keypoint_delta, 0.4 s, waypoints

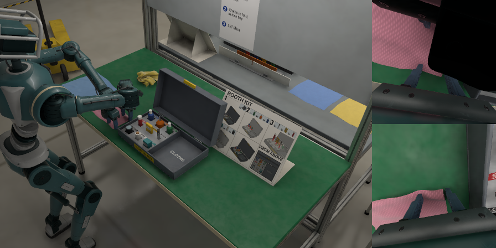R -315 1280 1558, -6 100 0, 68 4 -74, 56. L -385 1280 1491, 1 100 7, 69 4 -72, 55. Base. Camera 2094, 1 65 76, 100 -1 0

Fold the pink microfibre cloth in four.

R498502502505500494493500508 L497503502493500509508500494 B500500500
